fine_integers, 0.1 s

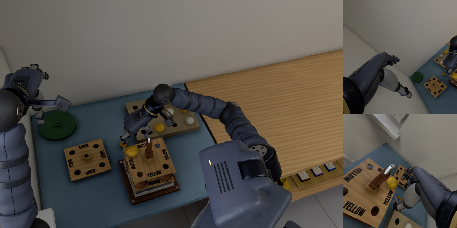R 498 -128 184, 1 0 -100, 44 90 0, 38, tips 15 10 114, 15 83 115, 6 43 74, -10 40 64, -21 39 58. L 550 142 594, 24 -24 -94, -67 67 -34, 96, tips 15 12 123, 21 -106 124, 4 -106 125, -13 -107 122, -28 -104 102. Base. Camera -2 390 1199, 36 -53 -77, -78 -63 7
49797,-12797,18379,7067,30540,5,3821,1500,996,11416,1489,8315,11467,623,4319,7362,-974,4031,6445,-2116,3872,5820,55031,14169,59359,-11388,27456,-4766,9600,1503,1202,12308,2111,-10568,12423,395,-10622,12529,-1255,-10689,12155,-2813,-10439,10221,0,0,0

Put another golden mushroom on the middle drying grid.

50162,-17241,17188,8282,30231,-6,3866,1517,944,11406,1513,8283,11466,624,4323,7392,-989,4038,6594,-2083,3929,5987,55005,14053,59382,-11385,27454,-4751,9600,1503,1197,12309,2112,-10564,12424,395,-10618,12530,-1257,-10691,12154,-2814,-10437,10222,3,-3,0
